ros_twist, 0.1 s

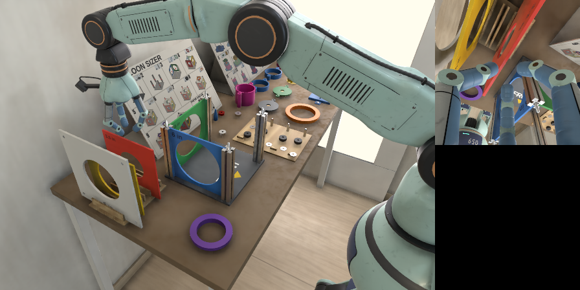R 660 85 225, -1 0 -100, -2 -100 0, 28, tips 0 -22 147, 19 11 147, -19 11 147. Base. Camera 101 562 690, 41 -68 -60, -86 -51 0

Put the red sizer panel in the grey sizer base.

twist: {linear: {x: 0.005, y: 0.005, z: -0.001}, angular: {x: -0.03, y: -0.02, z: 0.00}}
gripper: {position: 0.028}
thumb: {thumb_x: 0.000, thumb_y: 0.000, thumb_z: 0.000}
index: {index_x: 0.000, index_y: 0.000, index_z: 0.000}
middle: {middle_x: 0.000, middle_y: 0.000, middle_z: 0.000}
cmd_vel: {linear: {x: 0.000, y: 0.000}, angular: {z: 0.00}}
